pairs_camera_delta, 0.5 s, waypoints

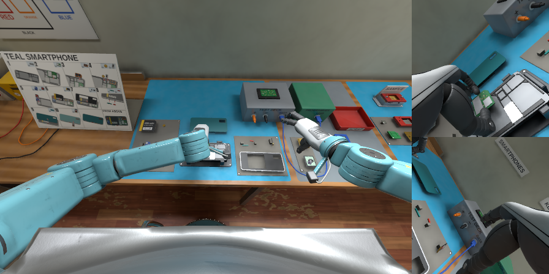R 295 -8 546, 6 11 99, -36 -93 12, 96, tips 15 -12 123, 21 106 124, 4 106 125. L -11 30 611, 0 51 86, -1 86 -51, 20, tips 17 -22 107, 17 -70 108, 6 -45 64. Base. Head 0 58. Camera 586, 0 -53 -85

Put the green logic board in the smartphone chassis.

R: position x=+0 y=+0 z=+0 rotation rx=+0.0 ry=-0.1 rz=+0.1 | L: position x=+63 y=+30 z=-2 rotation rx=+0.0 ry=+0.6 rz=+0.1 grip=-15 thumb thumb_x=+0 thumb_y=-3 thumb_z=-1 index index_x=+0 index_y=+5 index_z=-1 middle middle_x=+0 middle_y=+0 middle_z=+0 | base forward=+0 left=+0 turn_left=+0.0 | head pan=+0.0 tilt=-0.1
